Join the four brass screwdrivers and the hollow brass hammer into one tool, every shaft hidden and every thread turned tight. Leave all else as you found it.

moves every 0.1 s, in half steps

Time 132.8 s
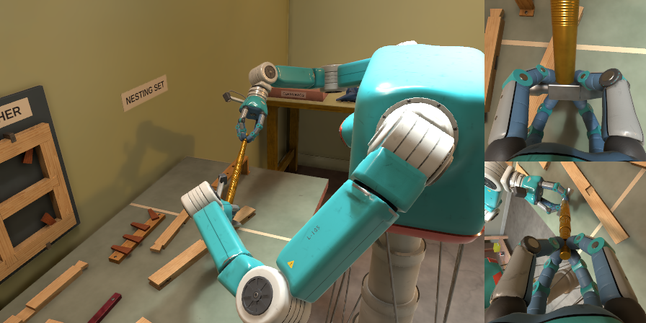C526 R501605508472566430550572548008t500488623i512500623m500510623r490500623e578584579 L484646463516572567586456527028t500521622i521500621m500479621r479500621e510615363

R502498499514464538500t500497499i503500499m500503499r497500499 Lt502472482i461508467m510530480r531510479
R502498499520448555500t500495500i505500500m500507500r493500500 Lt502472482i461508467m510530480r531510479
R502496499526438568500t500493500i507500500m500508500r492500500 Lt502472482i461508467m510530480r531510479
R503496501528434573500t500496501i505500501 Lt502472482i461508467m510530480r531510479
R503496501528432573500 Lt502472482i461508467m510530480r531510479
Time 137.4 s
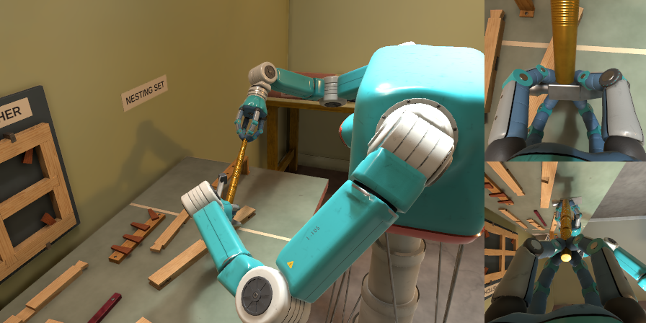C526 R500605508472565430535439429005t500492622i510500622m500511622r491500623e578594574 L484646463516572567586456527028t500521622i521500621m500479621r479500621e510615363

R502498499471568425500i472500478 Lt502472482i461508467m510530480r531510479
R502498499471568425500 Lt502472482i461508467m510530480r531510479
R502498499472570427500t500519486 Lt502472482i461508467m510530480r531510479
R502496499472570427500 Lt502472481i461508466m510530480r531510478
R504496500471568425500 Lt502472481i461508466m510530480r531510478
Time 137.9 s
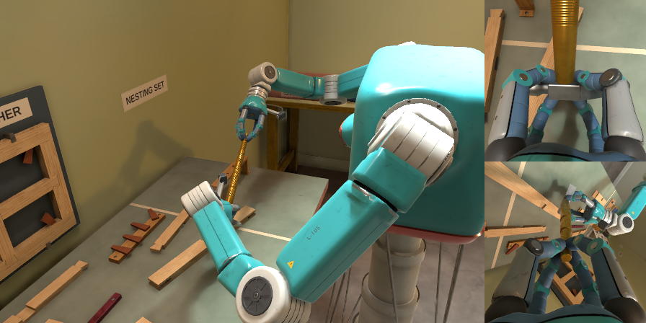C526 R500605508473565429444429456005t500492622i510500622m500511622r491500622e578593575 L484646463516572567586456527028t500521622i521500621m500479621r479500621e510615363

R502496499471570425500 Lt502472481i461508466m510530480r531510478
R502496499471570425500e501486506 Lt502472481i461508466m510530480r531510478
R502496499472568427500 Lt502472482i461508467m510530480r531510479
R503496501472568427500 Lt502472482i461508467m510530480r531510479
R503498501471570425500 Lt502472481i461508466m510530480r531510478
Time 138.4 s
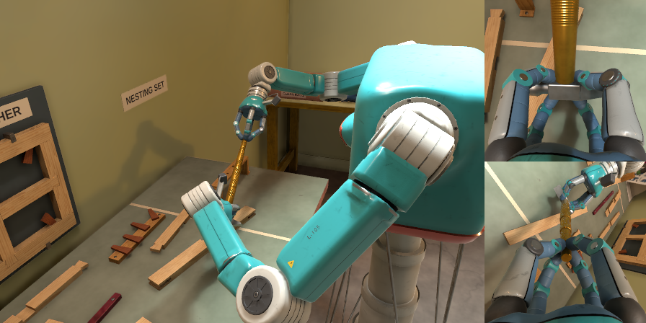C526 R500605508473565429404485523005t500492622i510500622m500511622r491500622e578591576 L484646463516572567585456527028t500521622i521500621m500479621r479500621e510615363

R502496499471570425500 Lt502472481i461508466m510530480r531510478
R502496499471570425500 Lt502472481i461508466m510530480r531510478
R504496498474568426500 Lt502472481i461508466m510530480r531510478
R503496501474568426500 Lt502472481i461508466m510530480r531510478
R503496501472570427500 Lt502472481i461508466m510530480r531510478
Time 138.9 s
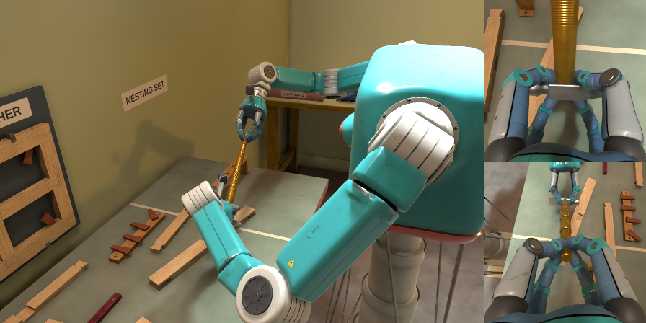C526 R500605508473566430452554569005t500492622i510500622m500511622r491500622e578588577 L484646463516572567585456527028t500521622i521500621m500479621r479500621e510615363

R503496501472570427500 Lt502472481i461508466m510530480r531510478
R502496499472568427500 Lt502472481i461508466m510530480r531510478
R502498499475562434500 Lt502472481i461508466m510530480r531510478
R502496499485536463500 Lt502472481i461508466m510530480r531510478
Lt502472481i461508466m510530480r531510478
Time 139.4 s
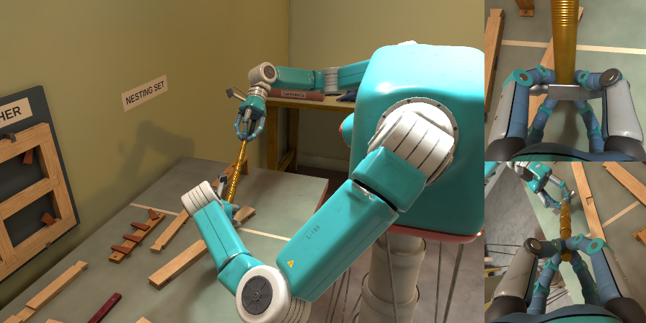C526 R500605508473565429520576562005t500492622i510500622m500511622r491500622e578586578 L484646463516572567586456527028t500521622i521500621m500479621r479500621e510615363

Rt500519487m500473479r529500477 Lt502472481i461508466m510530480r531510478
Lt502472481i461508466m510530480r531510478
Rt500513492i480500487m500481488r520500487 Lt502472481i461508466m510530480r531510478
R504498500502496504500t500503499i495500498m500495498r505500498 Lt502472481i461508466m510530480r531510478
R504498500505490511500t500499500i501500500m500501500r499500500 Lt502472481i461508466m510530480r531510478
R502496499509480523500t500498500i502500500m500502500r498500500 Lt502472481i461508466m510530480r531510478
R502496499515466537500t500497499i503500499m500503499r497500499 Lt502472481i461508466m510530480r531510478
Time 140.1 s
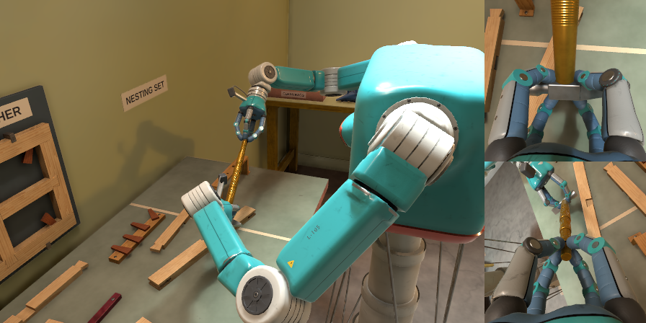C526 R500605508473565429508575566010t500490623i512500623m500513623r489500623e578587578 L484646463516573567586456527028t500521622i521500621m500479621r479500621e510615363

R502498499521448554500t500495499i505500499m500505499r494500499 Lt502472481i461508466m510530480r531510478
R504498498526436568500t500493500i506500500m500507500r493500500 Lt502472481i461508466m510530480r531510478
R504498498527434571500m500504501 Lt502472481i461508466m510530480r531510478
R502496499528434573500 Lt502472481i461508466m510530480r531510478
R502496499528432573500 Lt502472481i461508466m510530480r531510478
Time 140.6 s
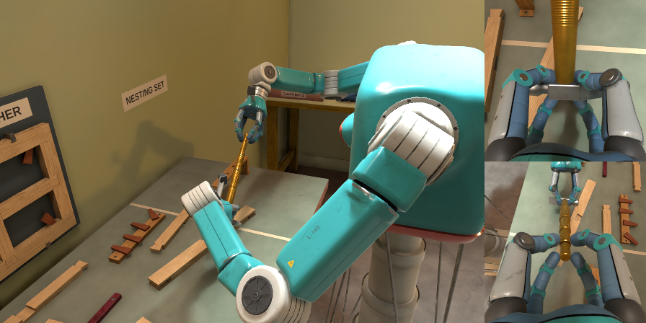C526 R500605508472565430432539563023t500482623i518500623m500519623r482500623e578589577 L484646463516572567586456527028t500521622i521500621m500479621r479500621e510615363

R502496499527432571500 Lt502472481i461508466m510530480r531510478
R502496499527432571500 Lt502472481i461508466m510530480r531510478
R504498498528432573500 Lt502472481i461508466m510530480r531510478
R504498498528432573500 Lt502472481i461508466m510530480r531510478
R502498499528432573500 Lt502472481i461508466m510530480r531510478
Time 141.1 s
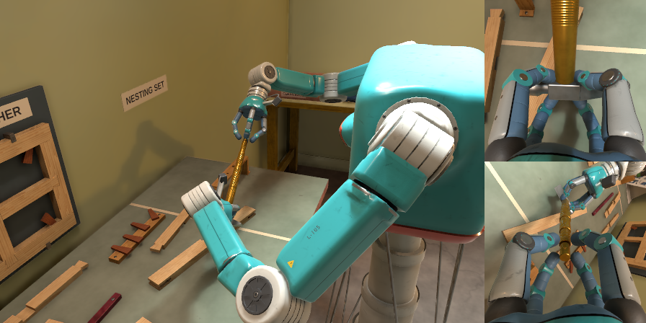C526 R500605508473566430404475514023t500482623i518500623m500519623r481500623e578592575 L484646463516572567586456527028t500521622i521500621m500479621r479500621e510615363

R502496499527434571500 Lt502472481i461508466m510530480r531510478
R502496499528432573500 Lt502472481i461508466m510530480r531510478
R502496499528432573500 Lt502472481i461508466m510530480r531510478
R502498499527432571500 Lt502472481i461508466m510530480r531510478
R504498498527432571500 Lt502472481i461508466m510530480r531510478
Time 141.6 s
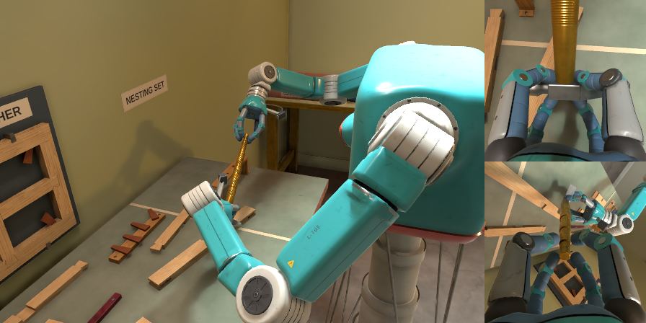C526 R500605508473566430461426446023t500482623i518500623m500519623r481500623e578593574 L484646463516572567586456527028t500521622i521500621m500479621r479500621e510615363

R504496498528432573500 Lt502472481i461508466m510530480r531510478
R502496499526432574500 Lt502472481i461508466m510530480r531510478
R502496499526432574500 Lt502472481i461508466m510530480r531510478
R502498499528434573500 Lt502472481i461508466m510530480r531510478
R502498499528434573500 Lt502472481i461508466m510530480r531510478
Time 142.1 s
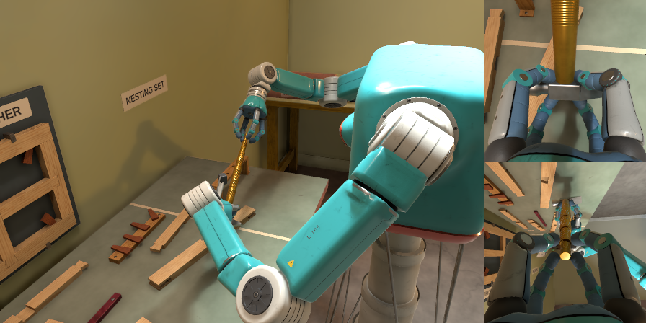C526 R500605508472565429551447432023t500482623i518500623m500519623r481500623e578595573 L484646463516572567586456527028t500521622i521500621m500479621r479500621e510615363

R504496498528432573500 Lt502472481i461508466m510530480r531510478
R504496498528432573500 Lt502472481i461508466m510530480r531510478
R502496499528432573500 Lt502472481i461508466m510530480r531510478
R502496499528432573500 Lt502472481i461508466m510530480r531510478
R502496499528432573500 Lt502472481i461508466m510530480r531510478
